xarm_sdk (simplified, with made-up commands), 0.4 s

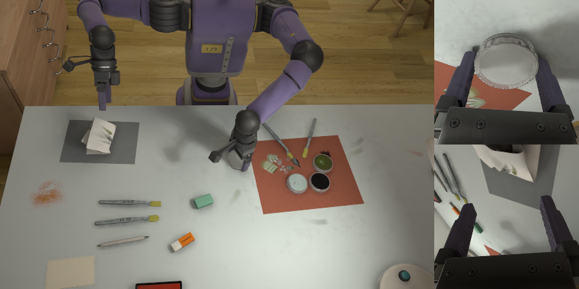R 279 -337 106, 57 -3 -82, -82 4 -57, 68. L 420 39 18, 0 0 -100, -91 -42 0, 62. Camera 983 -156 958, -54 12 -83, 8 99 9
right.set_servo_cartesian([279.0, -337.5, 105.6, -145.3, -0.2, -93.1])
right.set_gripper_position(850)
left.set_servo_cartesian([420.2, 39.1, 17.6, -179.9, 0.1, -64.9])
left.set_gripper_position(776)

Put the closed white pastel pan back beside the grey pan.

right.set_servo_cartesian([279.7, -342.0, 103.4, -146.2, 1.8, -94.6])
left.set_servo_cartesian([420.1, 39.3, 22.9, -179.9, 0.1, -64.9])
left.set_gripper_position(653)
